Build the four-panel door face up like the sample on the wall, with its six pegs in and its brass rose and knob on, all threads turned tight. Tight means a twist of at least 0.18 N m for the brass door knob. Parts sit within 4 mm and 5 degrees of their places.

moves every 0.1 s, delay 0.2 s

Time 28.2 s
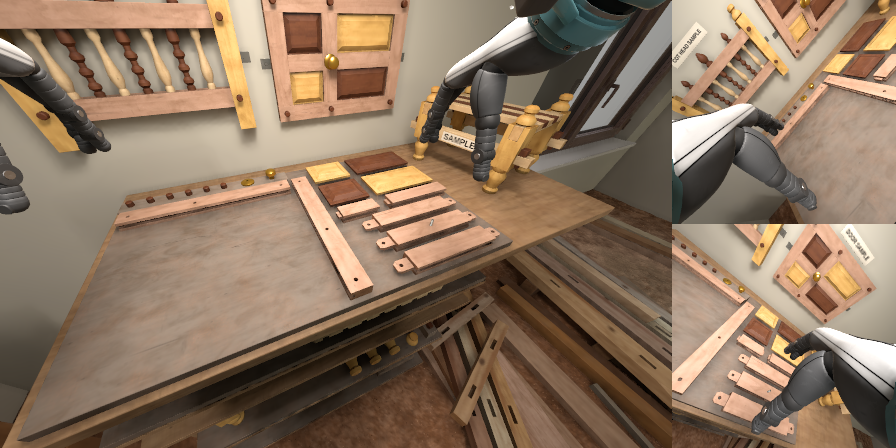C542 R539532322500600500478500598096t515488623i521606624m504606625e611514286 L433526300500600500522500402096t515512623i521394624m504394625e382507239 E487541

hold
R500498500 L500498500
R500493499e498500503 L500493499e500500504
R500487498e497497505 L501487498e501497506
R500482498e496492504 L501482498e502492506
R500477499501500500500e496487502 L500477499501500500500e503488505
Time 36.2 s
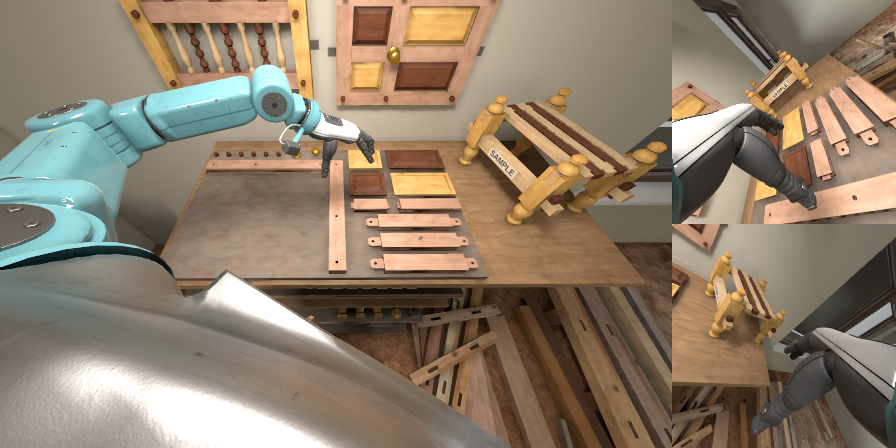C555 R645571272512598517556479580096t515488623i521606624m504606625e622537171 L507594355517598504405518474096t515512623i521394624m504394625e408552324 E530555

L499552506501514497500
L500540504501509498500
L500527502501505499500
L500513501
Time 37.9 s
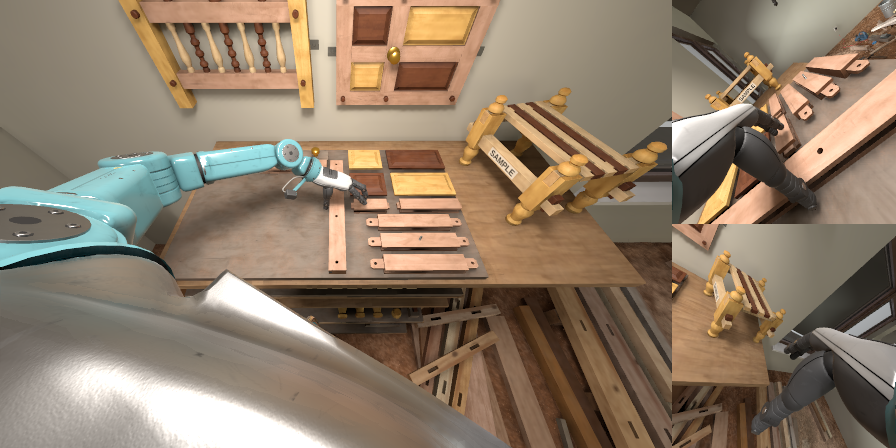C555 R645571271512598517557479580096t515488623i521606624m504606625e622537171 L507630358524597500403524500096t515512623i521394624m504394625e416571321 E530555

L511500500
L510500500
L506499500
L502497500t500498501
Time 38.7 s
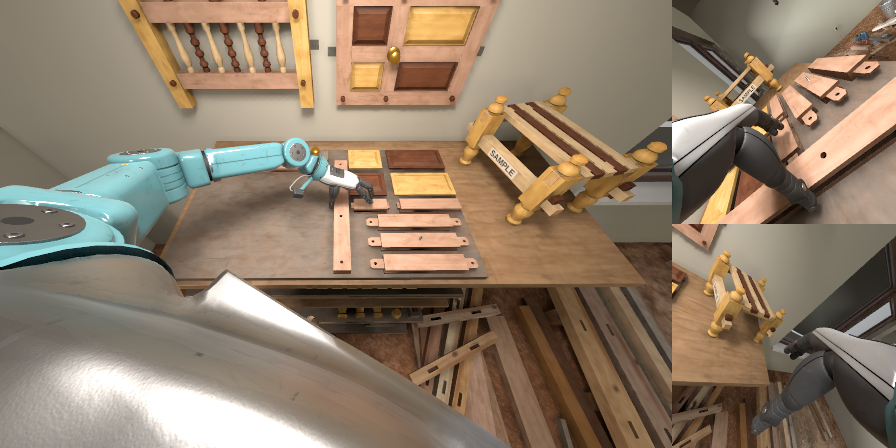C555 R645571271512598517557479580096t515488623i521606624m504606625e622537171 L512628358524597500403524500096t515512623i521394624m504394625e419569323 E530555

L499491500t500501500
Lt500501500
hold
hold
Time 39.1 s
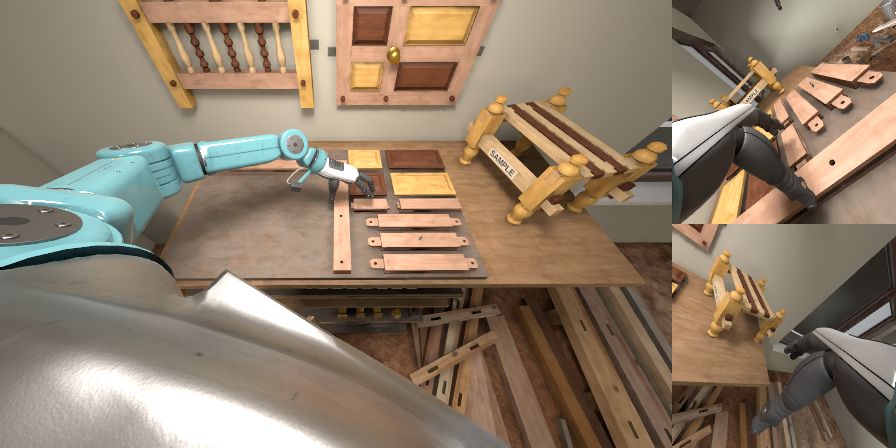C555 R645571271512598517557479580096t515488623i521606624m504606625e622537171 L511623358524597500403524500096t515512623i521394624m504394625e417567323 E530555

L504492500500497500500t500497501i500502501m500503500
L510485501500492501500t500491501i500508501m500508500
L520487503499484503500t500487501i500511501m500512500
L528493504499478504500t500488500i500513500m500512500e517500508
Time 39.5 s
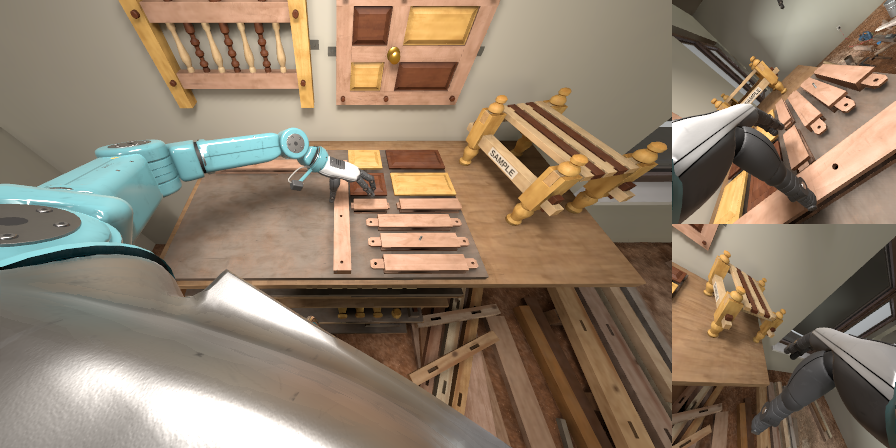C555 R645571271512598517557479580096t515488623i521606624m504606625e622537171 L512621358524597501403524497096t515511623i521395625m504395625e417567324 E530555

L534496504499473504500t500488500i500511500m500512500e525512505
L536498504499470504500t500487500i500511500m500512500
L537499503498468504500t500493500i500505500m500511500
L538499500498466504500t500494500i500505500m500505500
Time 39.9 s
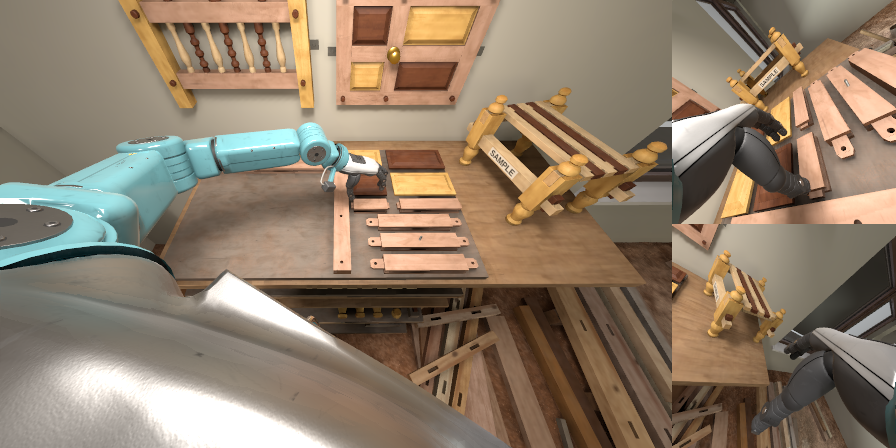C555 R645571271512598517557479580096t515488623i521606624m504606625e622537171 L524618360516598506408517464070t515496624i521411625m504410625e424567326 E530555

L537500494497465504500t499500500i500501500m499500500
L535500488497465503500t500491500i500506500m500501500
L533500482497465503500t500499500i500502500m500502500
L531501477496466503500t500494500i500505500m500503500
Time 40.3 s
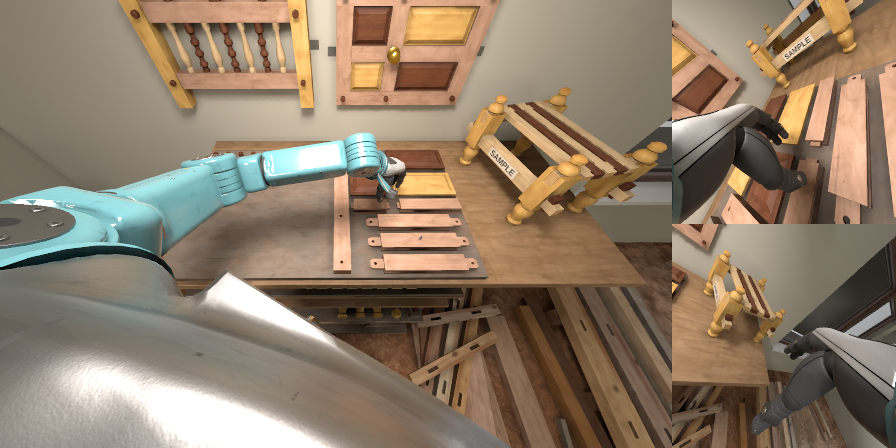C555 R645571271512598517557479580096t515488623i521606624m504606625e622537171 L540618359507599508435511425058t515489624i521417625m504417625e444576326 E530555

L529504474495467502500t500502500i500501500e561500484
L527509474495468502500t500501500e557496481
L522513479497474501500i500499500
L514518486498484501500
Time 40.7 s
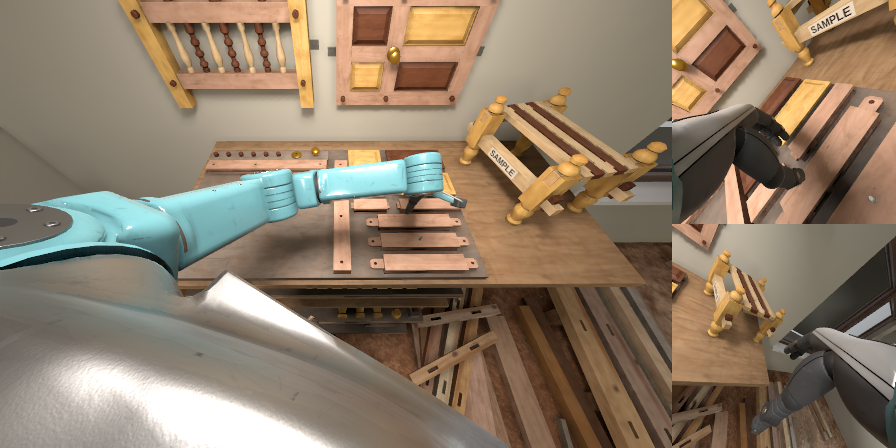C555 R645571271512598517557479580096t515488623i521606624m504606625e622537171 L553619349502600503479504402050t515485624i521421626m504420625e470579320 E530555

L506516493499492500500
L502509498
hold
L500500500
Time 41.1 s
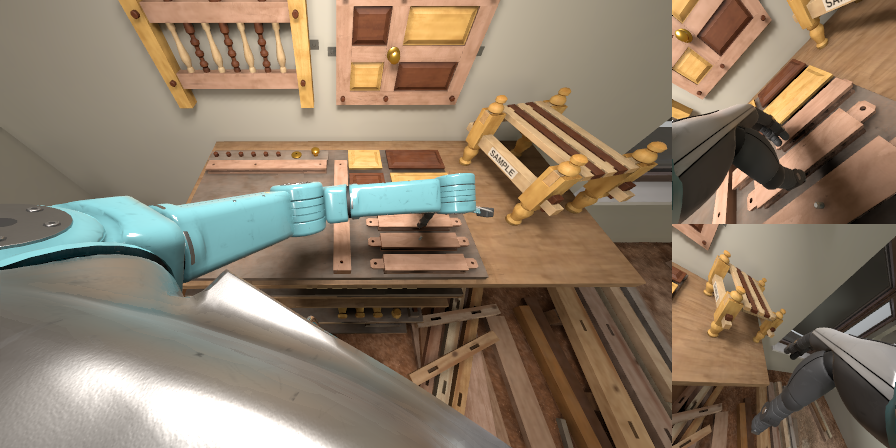C555 R645571271512598517556479580096t515488623i521606624m504606625e622537171 L558625344500600501500501400052t515486624i521420625m504420625e484580313 E530555

hold
L500504500
L500511501499500501500
L500515501
L500515500
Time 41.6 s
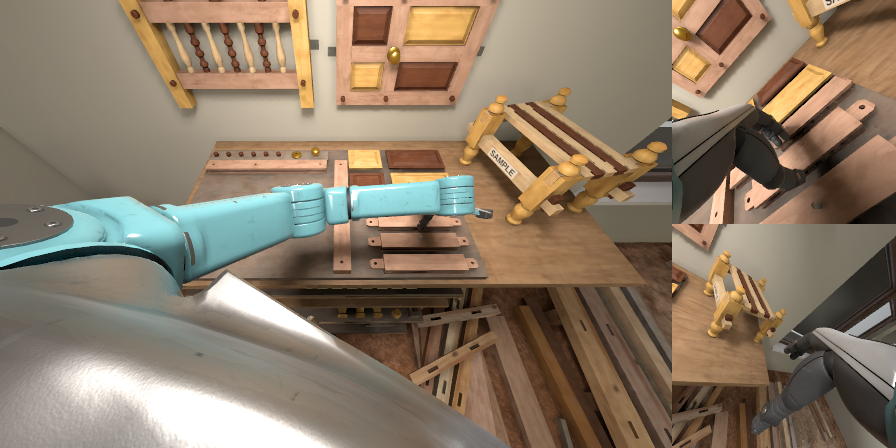C555 R645571271512598517557479580096t515488623i521606624m504606625e622537171 L558626344500600500500500400052t515486624i521420625m504420625e484580313 E530555

L500512500
hold
hold
hold
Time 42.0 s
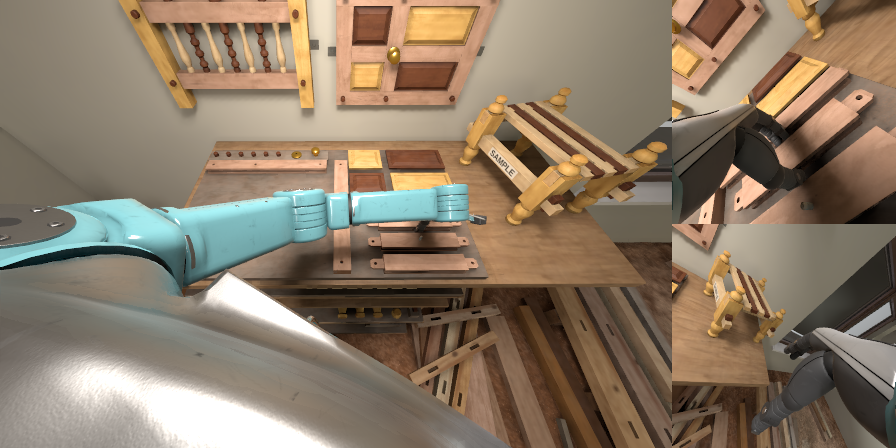C555 R645571271512598517557479580096t515488623i521606624m504606625e622537171 L558632344500600500500500400051t515486624i521420625m504421625e485582311 E530555

Lt500497500i500503500m500502500
Lt500492500i500509500m500508500
Lt500488500i500512500m500512500
Lt500497500i500502500m500501500
Lt501487498i500505499m501501499
Lt502474493i500512496m501504497
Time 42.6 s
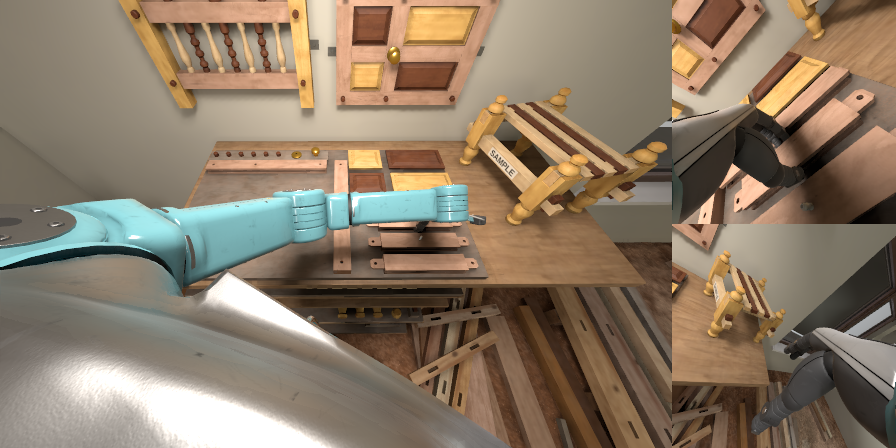C555 R645571271512598517557479580096t515488623i521606624m504606625e622537171 L558632344500600500500500400042t515482625i521426626m504426626e485582311 E530555

L500499500t503468490i499519495m501509497
L500490500t503471491i499519495
L499479501500501500500t503469490i499523494m500513497
L491468503500507500500
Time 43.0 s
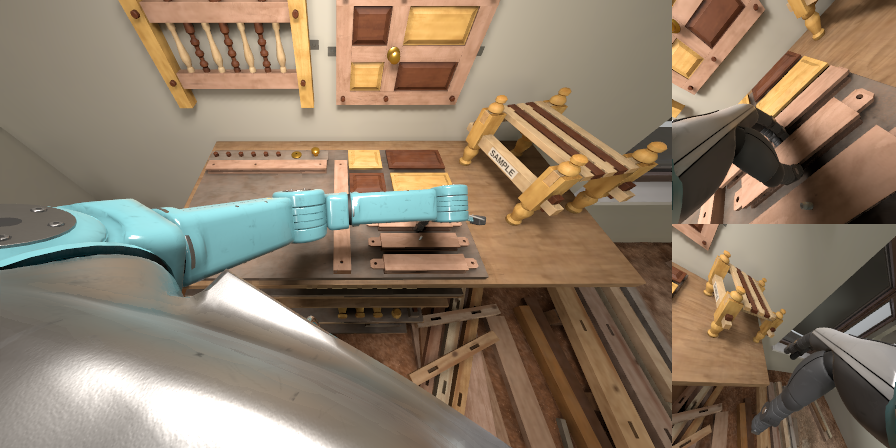C555 R645571271512598517557479580096t515488623i521606624m504606625e622537171 L558631344499600500500500400039t515479624i521425625m505424625e485582311 E530555

L480465506500513500500e468493524
L465475511499522500500e447496528
L454489513499529500500e431498526
L448497514500532500500
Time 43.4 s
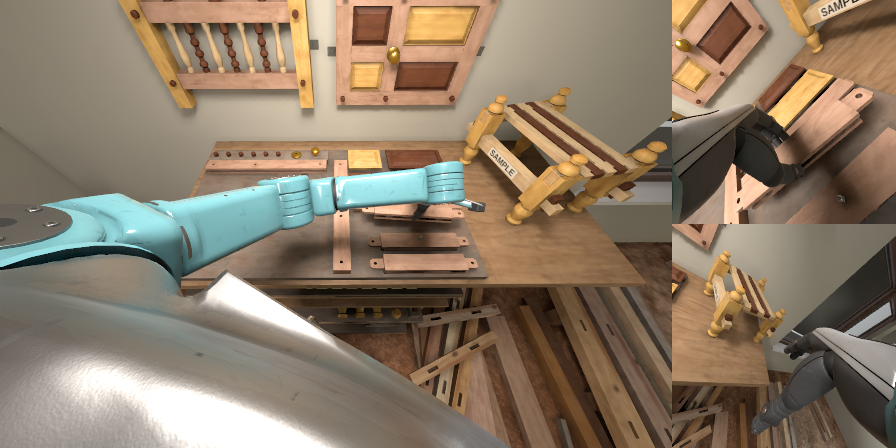C555 R645571271512598517556479580096t515488623i521606624m504606625e622537171 L552619346500600500486500401039t516479624i521426625m504425625e478580317 E530555

L448499514500533500500
R500500500 L448500514499534500500
L448500514499533500500
L448500514499533500500
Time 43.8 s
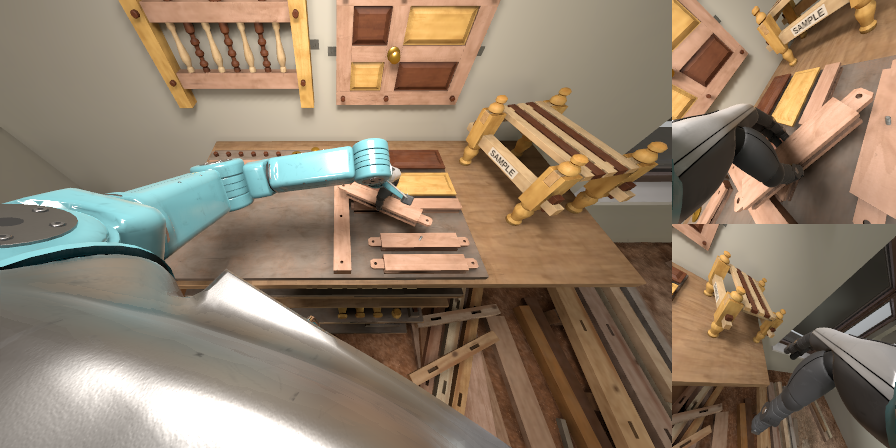C555 R645571271512598517556479580096t515488623i521606624m504606625e622536171 L531617352499600500443500418039t515479624i521426625m504425625e448578325 E530555

L448499514500533500500
L448499515500533500500
L449500516499532500500
L452504515499530500500
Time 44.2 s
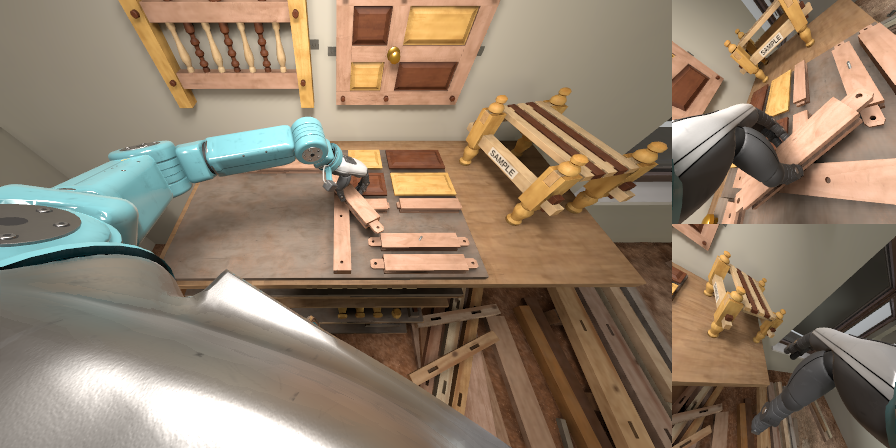C555 R645571271512598517556479580096t515488623i521606624m504606625e622537171 L509618357499600500411499455039t515479624i521426625m504425625e421569325 E530555

L458509513500527499500
L472515508500519499500
L486517504500510500500
L495512501
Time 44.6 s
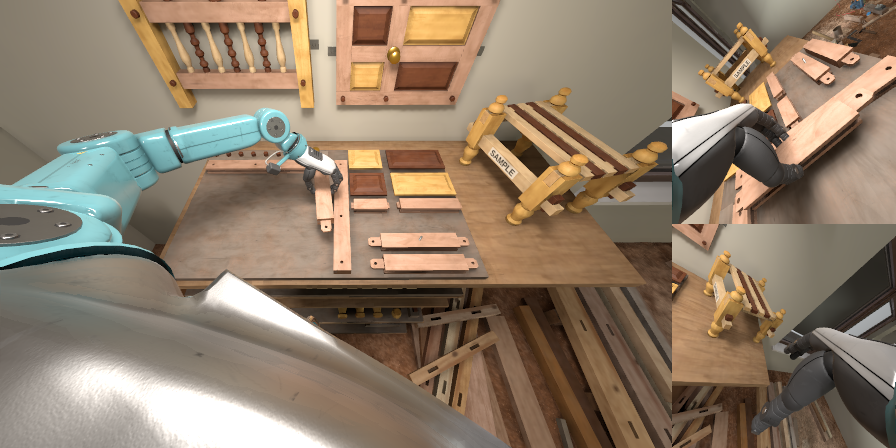C555 R645571271512598517557479580096t515488623i521606624m504606625e622537171 L489620363500600500400500494039t515479624i521426625m504425625e410562322 E530555

hold
hold
hold
L500507500502500499500
L500514500
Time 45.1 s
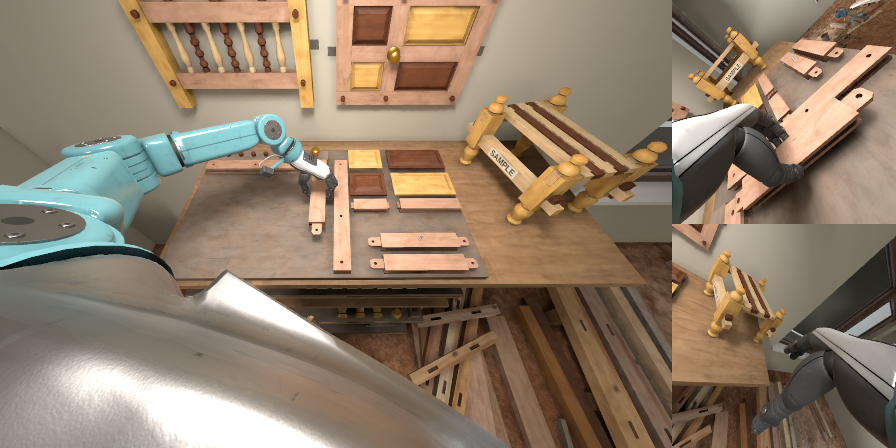C555 R645571271512598517557479580096t515488623i521606624m504606625e622537171 L487624363499600500400499500039t515479624i521426625m504425625e410564321 E530555

L499517500502500499500
L500515500
L500510500
L500503501
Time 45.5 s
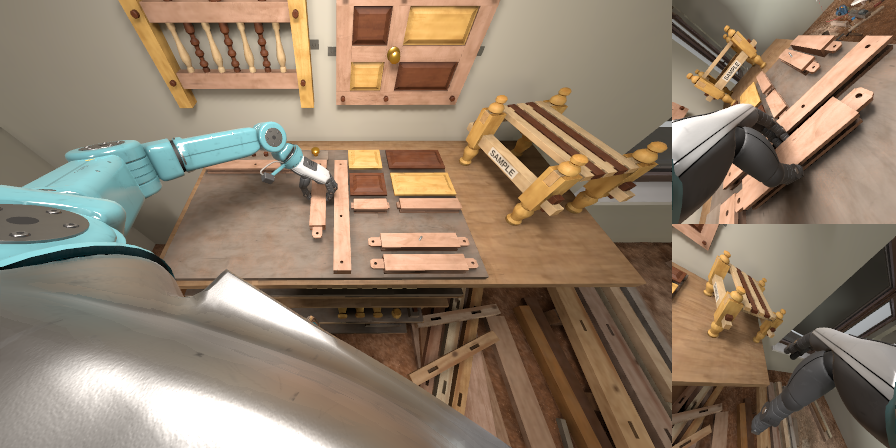C555 R645571271512598517557479580096t515488623i521606624m504606625e622537171 L487629364501600502400501500039t515479624i521426625m504425625e410566320 E530555

L500500507
L500500513e509499506
L500500517
L499500518500500500500
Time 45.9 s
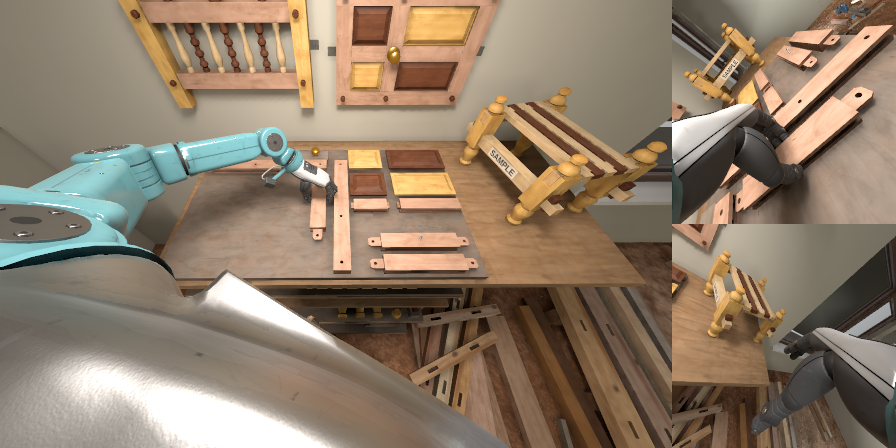C555 R645571272512598517557479580096t515488623i521606624m504606625e622537171 L487632365501600503400501500039t516479624i521426625m504425625e411567320 E530555

L500500517
L500500516
L500500510
hold
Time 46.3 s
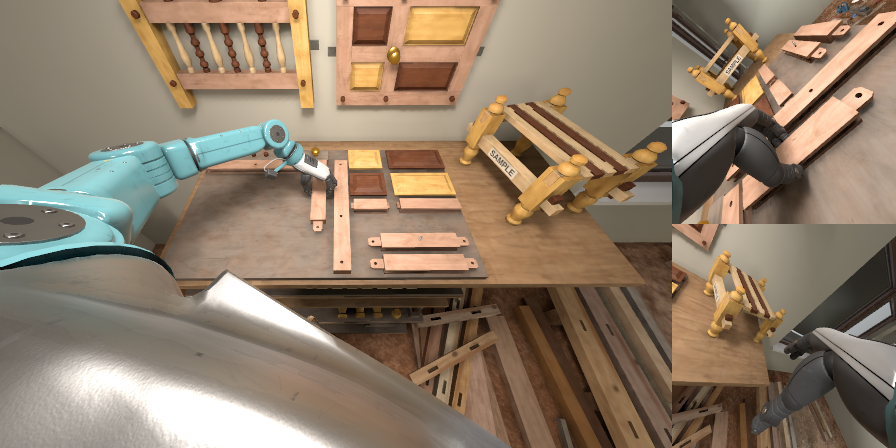C555 R645571272512598517557479580096t515488623i521606624m504606625e622537171 L487632372501600502400501500039t516479624i521426625m504425625e416567323 E530555

hold
hold
Lt500476493i499517496m500509497
L499500501t500492498i500506499m500503499
Lt500501500i500499500m500499500
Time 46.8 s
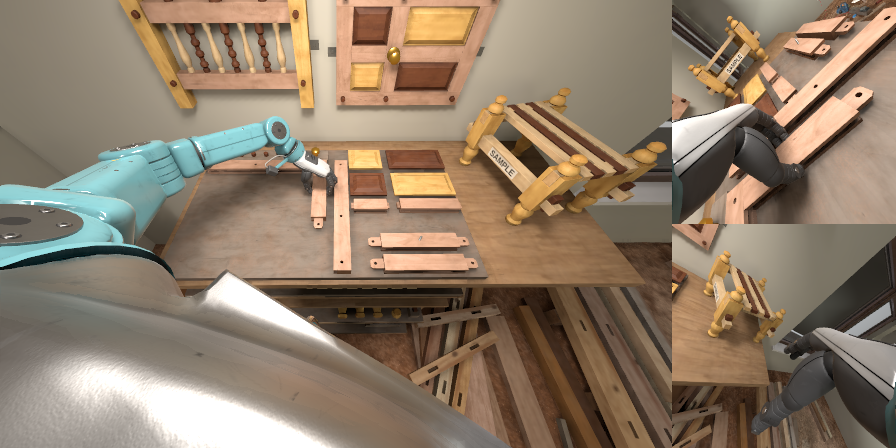C555 R645571272512598517556479580096t515488623i521606624m504606625e622537171 L487632374501600502400501500039t516480624i521426625m504426625e418568324 E530555

L500499500t500501500
L500490500t500501500i500498500m500498500
L502479498500499500500t500501500i500498500m500497500
L511470493500493500500t500506500i500494500m500494500
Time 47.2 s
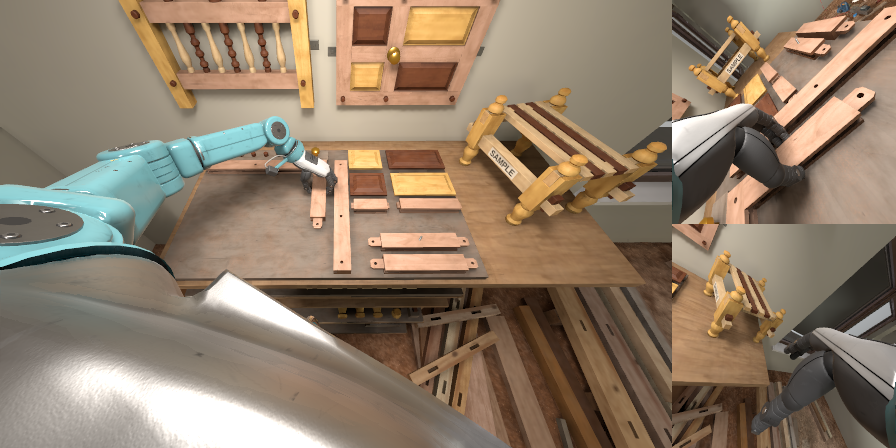C555 R645571272512598517557479580096t515488623i521606624m504606625e622537171 L487632374501600502400501500043t516483624i521424625m504424625e418568323 E530555

L521468486499486500500t499506500
L533477478499479500500i500497500m500497500
L542489472499474500500
L548496468499470500500
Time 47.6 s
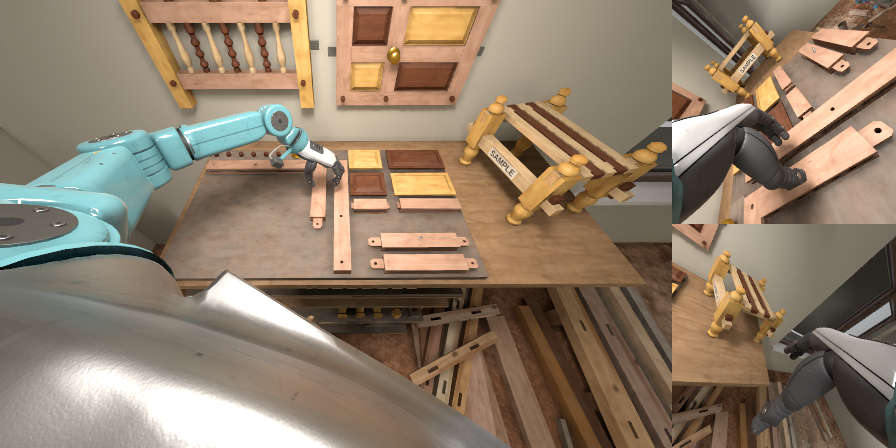C555 R645571272512598517557479580096t515488623i521606624m504606625e622537171 L493619370500600502401500486053t516487624i521419625m504419625e414563324 E530555

L550499468500469500500
L550501468500468499500
L551500468500466499500
L552499468500466499500
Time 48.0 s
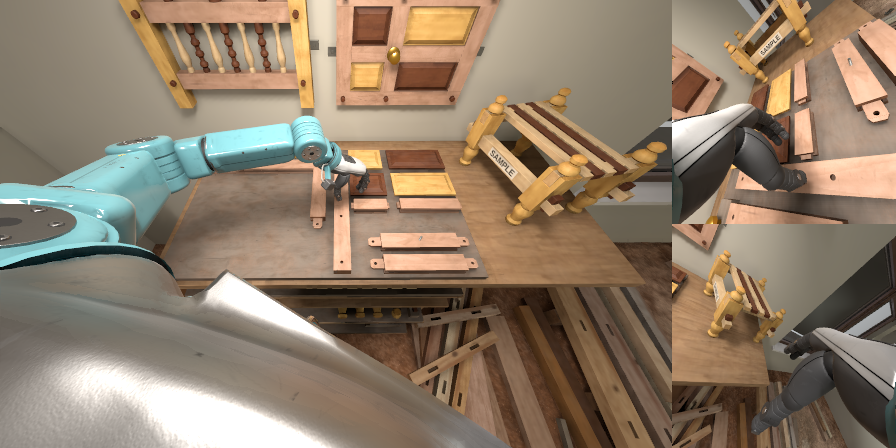C555 R645571272512598517557479580096t515488623i521606624m504606625e622537171 L516618355499600501419500441055t516488624i521419625m504419625e425570326 E530555

L552499468500466499500
L551500468500466500500
L551501467500467500500
L548504469500469500500
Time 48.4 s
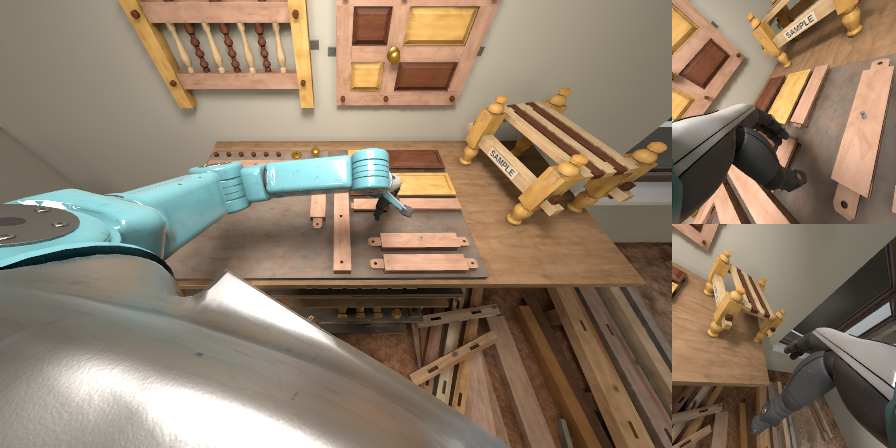C555 R645571272512598517557479580096t515488623i521606624m504606625e622537171 L535618343500600500452500412055t516488624i521419625m504419625e446579325 E530555

L544510472500472500500
L532515479501480500500
L518518487501489500500
L507514495500495499500
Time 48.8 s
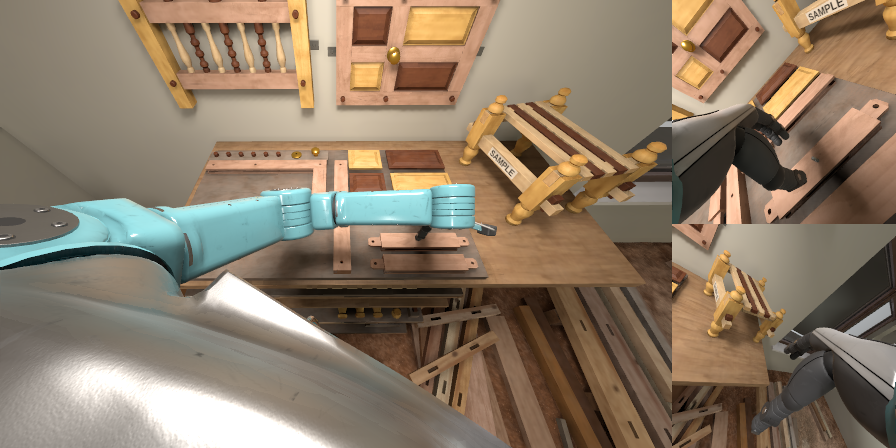C555 R645571272512598517557479580096t515488623i521606624m504606625e622537171 L555621330499600500493500400055t516488624i521419625m504419625e478584313 E530555

hold
L500501500
hold
Lt499499500i500501500m500501500
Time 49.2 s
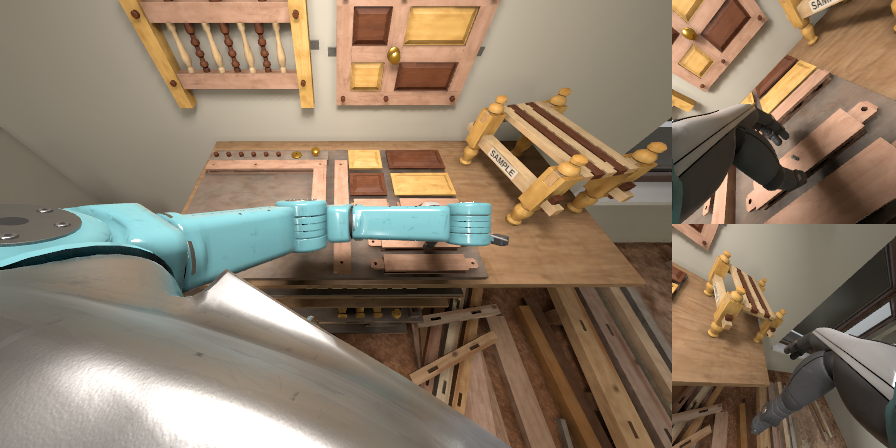C555 R645571272512598517556479580096t515488623i521606624m504606625e622537171 L558625328500600500501500400055t516488624i521419625m504418625e485585308 E530555

hold
hold
Lt500499500
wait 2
L500507500e500499501
L500514499
L500517499
L500515499
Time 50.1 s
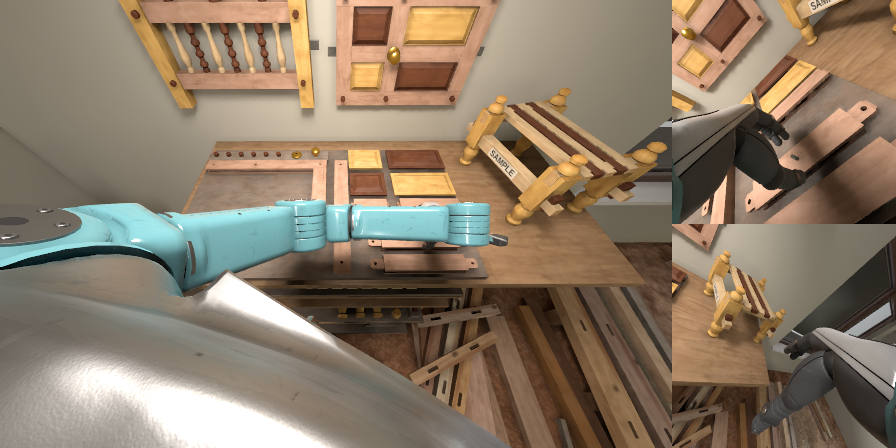C555 R645571272512598517557479580096t515488623i521606624m504606625e622537171 L558626328500600500500500400053t515487624i521420625m504419625e485585308 E530555

L500509500
hold
hold
L500500500
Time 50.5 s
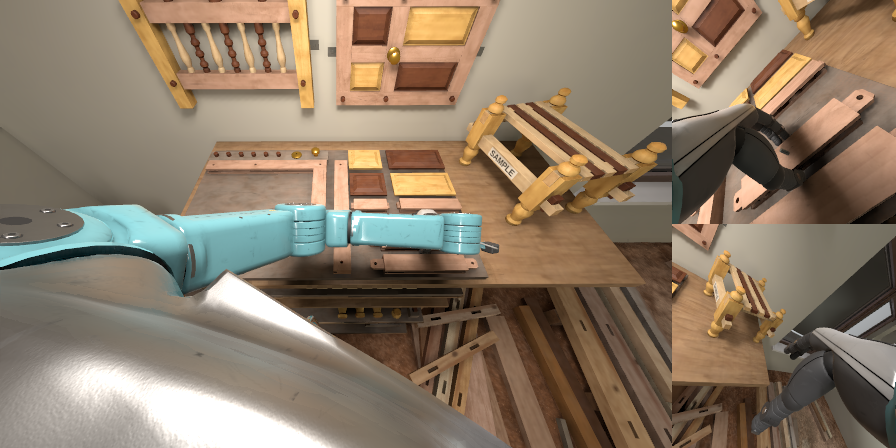C555 R645571272512598517557479580096t515488623i521606624m504606625e622537171 L558632328500600500500500400052t515487624i521420625m504419625e484586307 E530555

Lt500497500i500503500m500503500
Lt500492500i500508500m500508500
Lt500488500i500512500m500512500
Lt500499500i500501500m500501500
Lt501492499i499504499m500500499
Lt502478495i499511497m500504498
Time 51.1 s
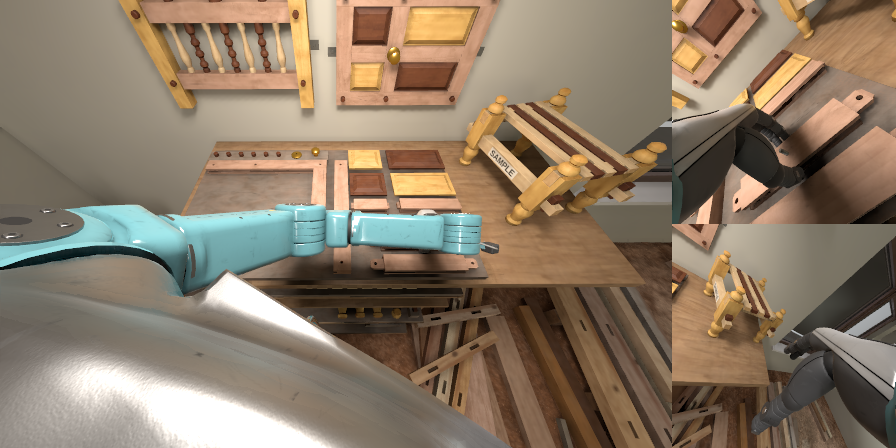C555 R645571272512598517557479580096t515488623i521606624m504606625e622537171 L558632328500600500500500400041t515482625i522426626m504426626e484586306 E530555

Lt503467490i499520495m500509497
Lt503470491m500510497
L500498500t503469490i499522494m500512497
L500489500
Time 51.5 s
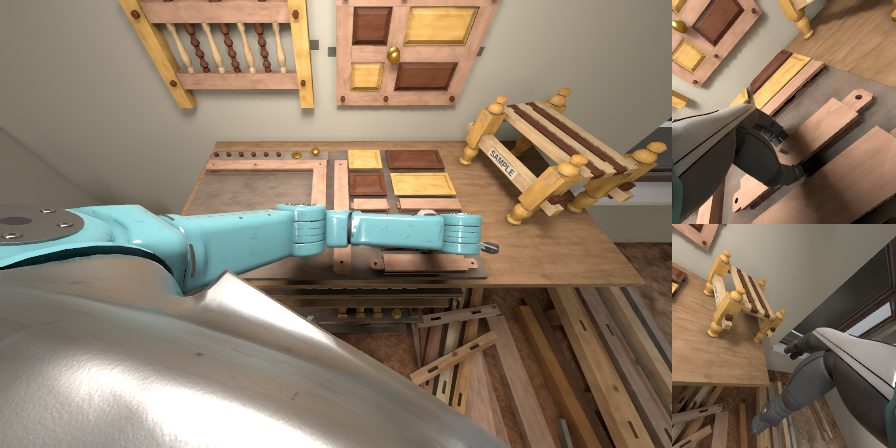C555 R645571272512598517557479580096t515488623i521606624m504606625e622537171 L558632328500600500500500400039t515479624i521426625m504425625e484586306 E530555

L498477501500501500500
L489468506500505500500
L475466512500509500500
L458476520500514500500e451496530
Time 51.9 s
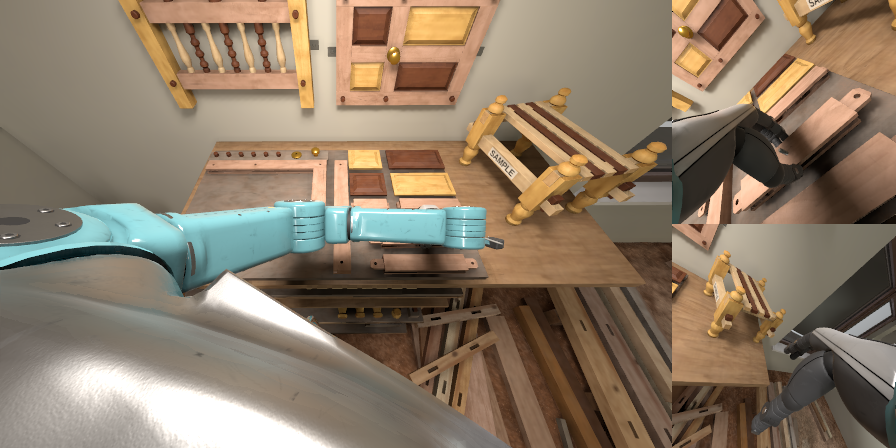C555 R645572272512598517557479580096t515488623i521606624m504606625e622537171 L557626328500600500499500400039t515479624i520426625m504425625e484585308 E530555

L446490526500519501500e433497530
L441498528500521501500e422495525
L440500528500521500500e419489517
L439500527499521500500t501469490e418482509
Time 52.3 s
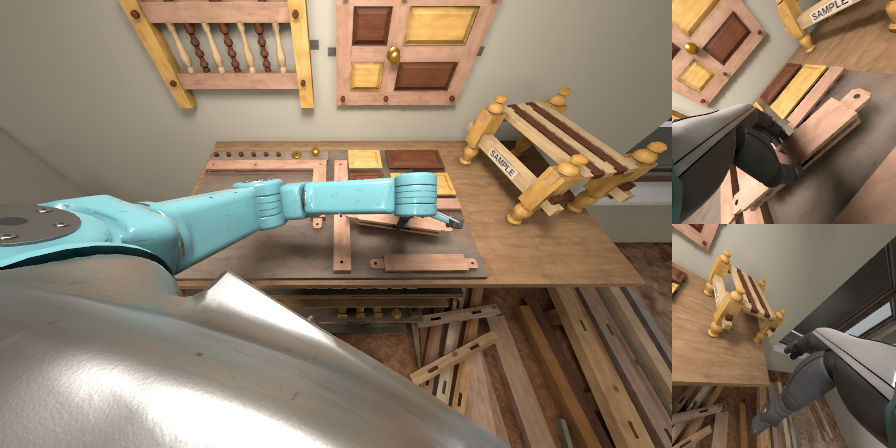C555 R645571271512598517556479580096t515488623i521606624m504606625e622536171 L539618337500600501476501403039t516479624i520426625m504425625e465584319 E530555

L439500527499521500500e420476501
L438500525500521500500e423469494
L437499523500522500500
L436500520500523501500
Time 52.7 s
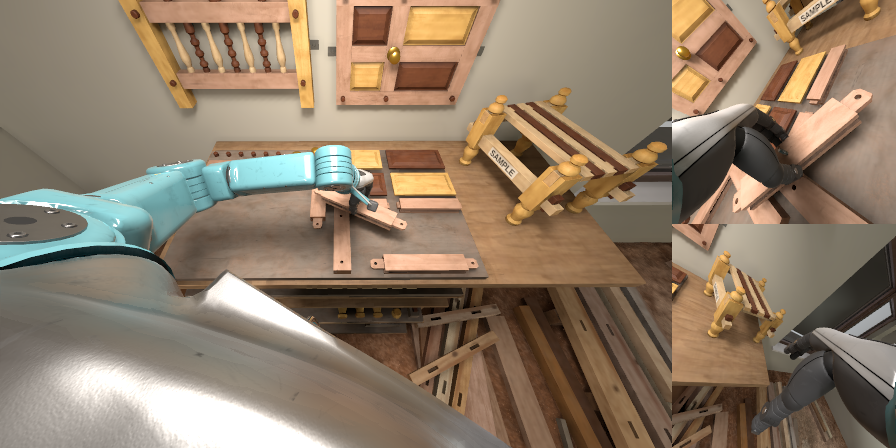C555 R645571272512598517556479580096t515488623i521606624m504606625e622537171 L513618349500600500447500415039t514479624i520426625m504425625e430577323 E530555

L436500519500523501500
L437500516500522500500
L438499513499521500500
L440499510499521500500
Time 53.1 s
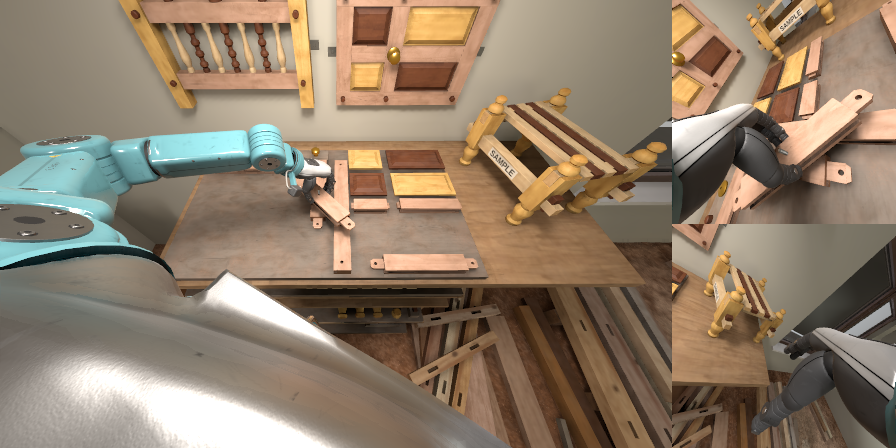C555 R645571272512598517556479580096t515488623i521606624m504606625e622537171 L482618357500600500419500441039t514479624i520426625m504425625e398556314 E530555

L442499508500521500500
L441500506500521500500
L439500505500522500500
L440501505500523500500
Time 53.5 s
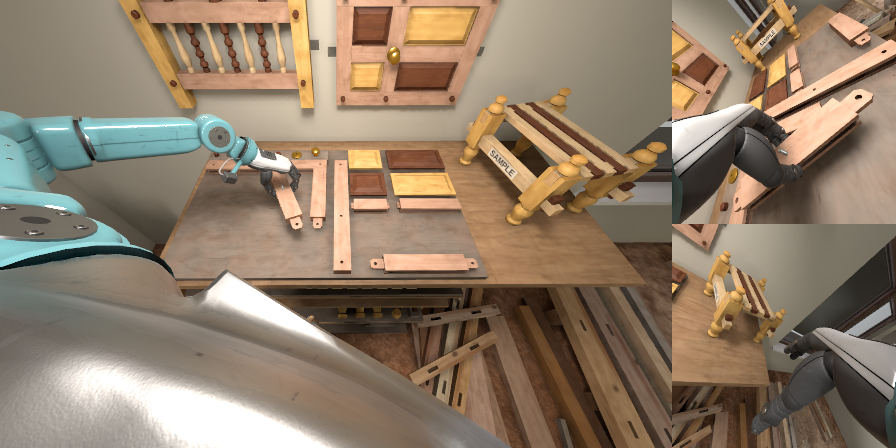C555 R645571272512598517557479580096t515488623i521606624m504606625e622537171 L456618361499600500405499467039t514479624i520426625m504425625e388544307 E530555

L444505505500522499500
L457512503500517499500
L475518501500510500500
L490517500500505501500
